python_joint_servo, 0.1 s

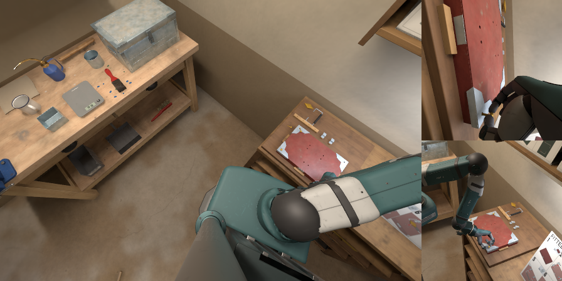R joints 48 65 138 -76 -54, 305 -296 64, -8 -64 -77, 99 -13 1, 1, tips 18 34 107, 19 56 108, 6 44 70. Torso joints 821. Camera -9 196 907, 33 15 -93, 41 -91 0
arm.servo_j([0.831, 1.137, 2.410, -1.324, -0.943])
arm.gripper.move(0.001)
arm.move_thumb(0.018, 0.034, 0.107)
arm.move_index(0.019, 0.056, 0.108)
arm.move_middle(0.006, 0.044, 0.070)
torso.move(0.821)

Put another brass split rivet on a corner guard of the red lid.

arm.servo_j([0.831, 1.148, 2.402, -1.326, -0.943])
arm.gripper.move(0.000)
arm.move_thumb(0.018, 0.035, 0.106)
arm.move_index(0.020, 0.053, 0.106)
